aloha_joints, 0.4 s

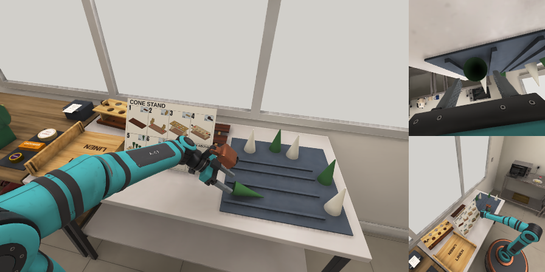R joints 13 -7 126 -63 63 107, 532 -289 62, 2 -82 -58, 100 3 0, 68. Camera -16 -319 700, 77 18 -61, 24 -97 1
[0.225, -0.122, 2.192, -1.096, 1.096, 1.875, 0.62]

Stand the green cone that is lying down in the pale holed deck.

[0.246, -0.102, 2.211, -1.120, 1.063, 1.905, 0.60]
